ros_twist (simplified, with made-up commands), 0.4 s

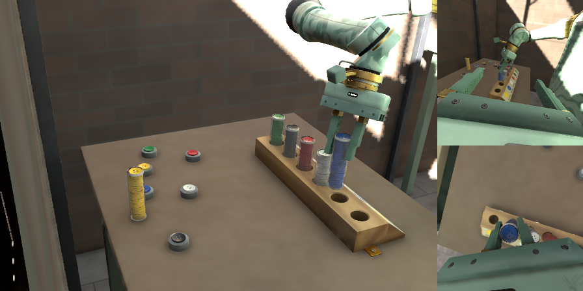R 416 -136 156, 35 15 -92, 41 -91 0, 31. L 332 126 270, 14 -99 -7, -99 -13 -10, 110. Base. Camera 988 420 562, -43 -77 -46, -88 48 2

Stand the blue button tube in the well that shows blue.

right_twist: {linear: {x: -0.019, y: 0.011, z: -0.021}, angular: {x: -0.01, y: 0.01, z: 0.05}}
right_gripper: {position: 0.021}
left_twist: {linear: {x: 0.000, y: 0.000, z: 0.000}, angular: {x: 0.00, y: 0.00, z: 0.00}}
left_gripper: {position: 0.110}
cmd_vel: {linear: {x: 0.000, y: 0.000}, angular: {z: 0.000}}
